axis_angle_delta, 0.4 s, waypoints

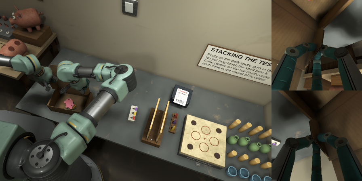R 494 -100 180, 30 -5 -95, 89 36 27, 0, tips 0 -7 146, 9 4 146, -5 2 145. L 494 101 180, 31 6 -95, -89 37 -26, 0, tips 0 7 146, 9 -4 146, -5 -2 146. Base. Camera -16 -445 1034, 54 6 -84, 19 -98 6

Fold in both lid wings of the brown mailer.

right position: 0.0 0.1 0.0; rotation: -0.21 0.07 -0.98 0.9; thumb: 0.0 0.7 -0.5; index: -1.3 -0.7 -0.9; middle: 1.0 -0.5 -0.8
left position: 0.0 -0.1 0.0; rotation: -0.01 0.06 1.00 1.0; thumb: 0.0 -0.7 -0.6; index: -1.2 0.7 -0.9; middle: 1.1 0.6 -0.9
base: 0.0 0.0 0.0
